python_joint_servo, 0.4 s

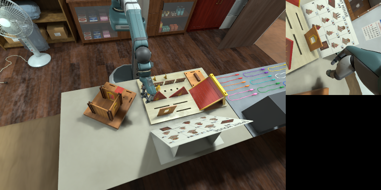R joints -96 72 37 30 -28, -20 801 979, 27 15 -95, -47 88 0, 12, tips 15 28 124, 15 66 125, 6 43 74. Torso joints 708. Base. Camera 93 1159 1588, -14 -53 -84, -99 14 8
arm.servo_j([-1.674, 1.253, 0.650, 0.531, -0.492])
arm.gripper.move(0.012)
arm.move_thumb(0.015, 0.028, 0.124)
arm.move_index(0.015, 0.066, 0.125)
arm.move_middle(0.006, 0.043, 0.074)
torso.move(0.708)
base.move(0.000, 0.000, 0.000)

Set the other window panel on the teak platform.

arm.servo_j([-1.673, 1.254, 0.647, 0.532, -0.493])
arm.move_thumb(0.015, 0.027, 0.124)
arm.move_middle(0.006, 0.044, 0.074)
base.move(-0.128, 0.007, -0.105)
